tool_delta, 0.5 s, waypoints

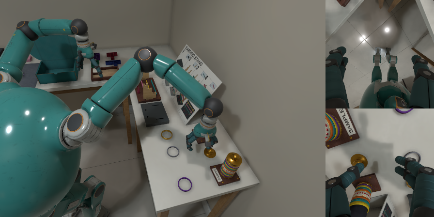R 199 665 471, 0 100 0, -100 0 -2, 62, tips 0 -41 146, 12 39 147, -12 39 146. L -367 568 874, 0 100 0, 89 0 -45, 126, tips 0 75 145, 12 -74 147, -12 -74 147. Base. Camera 758, 4 69 73, 100 -6 0

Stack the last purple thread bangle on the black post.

R631565554500500475499t500499500i500500500m500500500 L500500500 B500500500
